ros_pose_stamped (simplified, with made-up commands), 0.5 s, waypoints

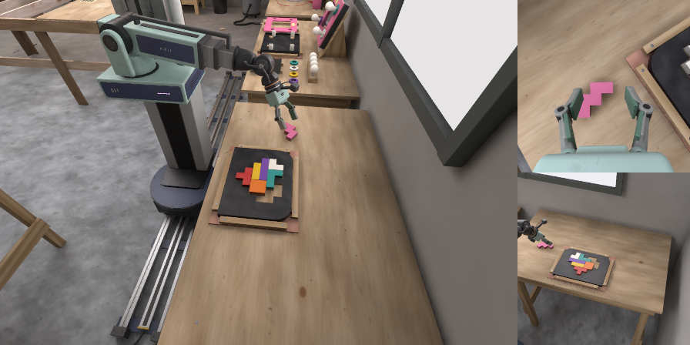R 184 632 72, 29 48 -83, 86 -52 0, 69. Camera 977 604 642, -67 -8 -74, -11 99 0
pose: {position: {x: 0.1835, y: 0.6323, z: 0.0724}, orientation: {x: -0.832, y: -0.471, z: -0.256, w: 0.143}}
gripper: {position: 0.0690}

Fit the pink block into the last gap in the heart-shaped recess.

pose: {position: {x: 0.1885, y: 0.6516, z: 0.0366}, orientation: {x: -0.835, y: -0.467, z: -0.254, w: 0.144}}
